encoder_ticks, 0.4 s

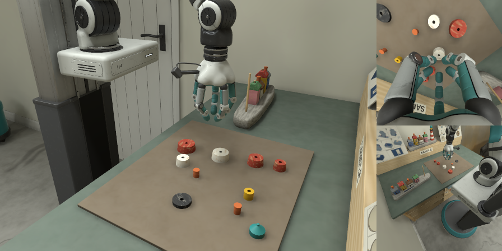R joints 14 23 117 1 41 -83, 513 -113 975, 0 1 -100, 38 93 1, 30, tips 0 -23 146, 21 -7 146, 14 18 146, -13 18 147, -22 -7 146. Torso joints 730. Base. Camera 741 -794 1292, -36 82 -44, 91 41 1
2211,2306,3374,2055,2513,1108,30,0,-23,146,21,-7,146,14,18,146,-13,18,147,-22,-7,146,730,0,0,2048

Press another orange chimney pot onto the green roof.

2314,2391,3331,2048,2467,1019,30,0,-23,146,21,-7,146,14,19,146,-14,18,147,-22,-7,146,730,0,0,2048
